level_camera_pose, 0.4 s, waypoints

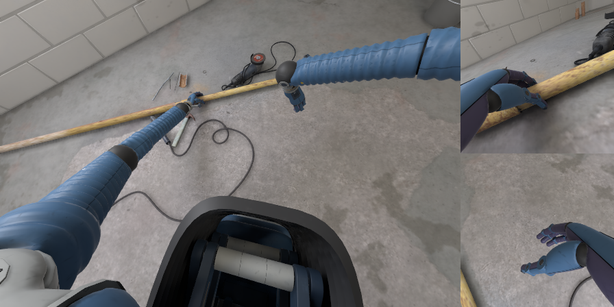R 223 691 552, 1 77 64, 57 52 -63, 72, tips 17 28 147, 23 114 141, 6 115 142, -11 115 137. L -304 947 730, 41 87 27, 21 20 -96, 30, tips 17 -49 141, 23 -98 142, 5 -91 144, -11 -107 138. Camera 958, -11 93 34, 99 12 0
R556673388501577564557552437072t500500500i500500500m500500500r500500500 L424737432541587527521520404030t500500500i500500500m500500500r500500500

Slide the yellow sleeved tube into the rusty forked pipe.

Ri500499500 L420735432540587529521522405014t503468489i499519499m502517496
